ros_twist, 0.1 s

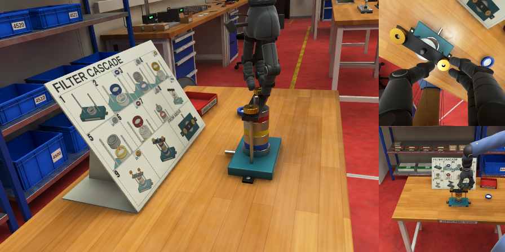R 771 -131 1015, 0 0 -100, 1 -100 0, 33, tips 0 -28 177, 15 27 179, -15 27 179. Base. Camera 1040 574 1254, -11 -90 -41, -98 16 -9

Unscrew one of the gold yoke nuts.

twist: {linear: {x: 0.004, y: -0.004, z: -0.002}, angular: {x: 0.00, y: 0.01, z: -1.85}}
gripper: {position: 0.033}
thumb: {thumb_x: 0.000, thumb_y: 0.000, thumb_z: 0.000}
index: {index_x: 0.000, index_y: 0.000, index_z: 0.000}
middle: {middle_x: 0.000, middle_y: 0.000, middle_z: 0.000}
cmd_vel: {linear: {x: 0.000, y: 0.000}, angular: {z: 0.00}}
